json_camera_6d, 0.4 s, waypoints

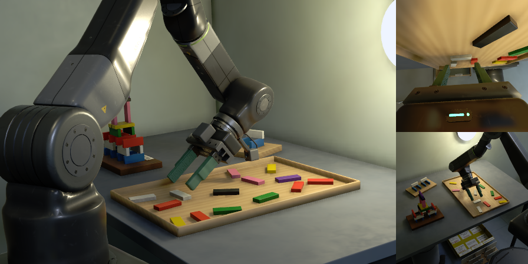R -29 93 1288, -63 72 -28, 54 15 -83, 60. Camera 1194, -5 -98 -20
{"arm": {"position": [-0.029, 0.093, 1.288], "rotation": [0.556, 0.674, 0.487, 0.544, 0.147, -0.826], "gripper": 0.060}}

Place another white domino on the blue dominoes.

{"arm": {"position": [-0.029, 0.111, 1.293], "rotation": [0.553, 0.675, 0.488, 0.549, 0.146, -0.823], "gripper": 0.059}}
